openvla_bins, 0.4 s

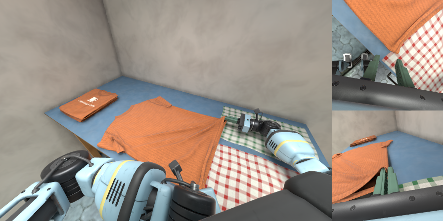R 369 46 685, -84 -24 49, 54 -53 66, 4. L 85 273 345, 22 51 83, 96 -27 -9, 36. Base. Head -14 40. Camera 1342, 0 -76 -64

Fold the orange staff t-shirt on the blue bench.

137 138 136 108 149 103 14 128 128 128 128 128 128 83 128 128 128 128 128
